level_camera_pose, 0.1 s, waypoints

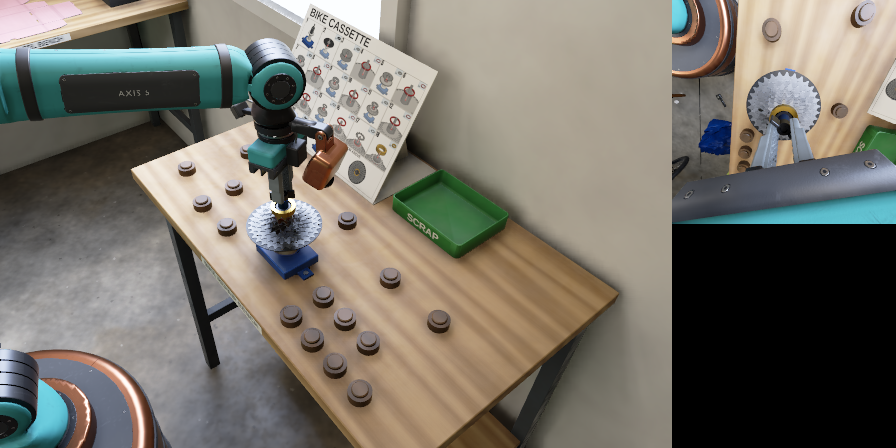R -91 625 745, 0 100 0, 45 0 89, 18. Base. Camera 789, 0 69 73, 100 0 0
R477656436500600500545500589018 B500500500

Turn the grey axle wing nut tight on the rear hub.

R477656436500600500546500589055
